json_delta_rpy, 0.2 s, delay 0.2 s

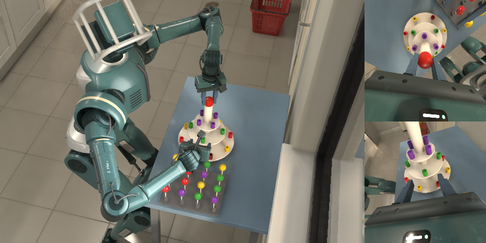R 383 -73 142, 5 86 -51, 100 -5 1, 61. L 386 62 248, 0 0 -100, -89 -45 0, 32. Base. Camera 579 -1319 1577, -15 68 -72, 97 23 2

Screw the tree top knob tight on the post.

{"left": {"position": {"x": 0.0, "y": -0.6, "z": 0.1}, "rotation": {"roll": 0.4, "pitch": 0.3, "yaw": 22.5}, "grip": 0.40}}
